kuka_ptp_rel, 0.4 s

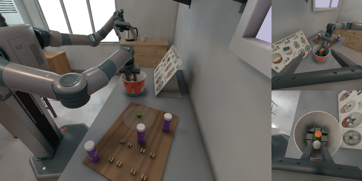R joints 78 21 -76 84 -98 78 -14, 697 2 110, 10 34 -93, 96 -27 0, 34. L joints 65 49 -30 87 -72 83 -26, 691 270 353, 27 -81 -52, -89 -41 18, 128. Torso joints 678. Base. Camera 676 -727 544, 5 82 -57, 100 -8 -3

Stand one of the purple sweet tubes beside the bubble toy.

R: PTP_REL {A1 0.04, A2 -0.11, A3 -0.01, A4 -0.31, A5 0.24, A6 0.09, A7 -0.68}
R: GRIP(44.3)
